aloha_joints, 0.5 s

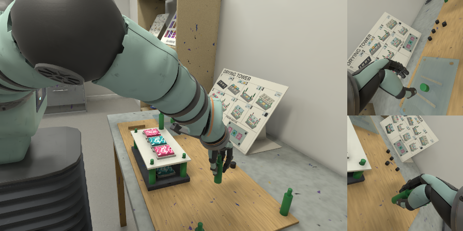R joints 107 86 -121 109 84 -25 38, 521 -321 116, 0 -1 -100, 92 38 0, 13, tips 13 26 104, 20 52 105, 5 52 105. L joints 78 63 -70 96 86 -58 44, 592 183 133, 0 0 -100, -89 46 0, 37, tips 13 -15 104, 20 -64 105, 5 -64 105. Torso joints 228. Base. Camera 228 -714 450, 35 86 -37, 93 -37 3
[1.357, 1.100, -1.219, 1.670, 1.505, -1.014, 0.771, 0.45, 0.013, -0.015, 0.104, 0.020, -0.064, 0.105, 0.005, -0.064, 0.105, 1.867, 1.500, -2.119, 1.902, 1.463, -0.441, 0.665, 0.16, 0.013, 0.026, 0.104, 0.020, 0.052, 0.105, 0.005, 0.052, 0.105, 0.228, 0.000, 0.000, 0.000]

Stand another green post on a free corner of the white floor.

[1.358, 1.100, -1.219, 1.670, 1.506, -1.014, 0.771, 0.45, 0.013, -0.014, 0.104, 0.020, -0.063, 0.105, 0.005, -0.064, 0.105, 1.974, 1.423, -2.028, 2.180, 1.244, -0.721, 1.249, 0.00, 0.014, 0.037, 0.101, 0.019, 0.046, 0.104, 0.005, 0.047, 0.103, 0.228, 0.000, 0.000, 0.000]
